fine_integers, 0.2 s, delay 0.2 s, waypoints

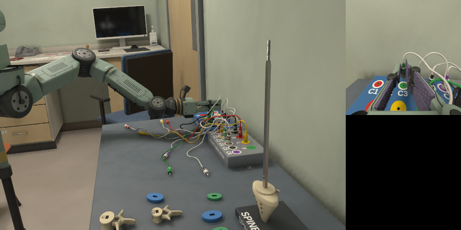R 960 147 858, 100 7 -6, 7 -100 1, 11. Base. Camera 608 -1082 1221, 13 94 -30, 99 -16 -6
96036,14750,85783,-22600,-935,-21245,1082,0,0,0

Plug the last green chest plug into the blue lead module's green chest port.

96096,14621,85680,-22598,-866,-21270,0,-1,2,1
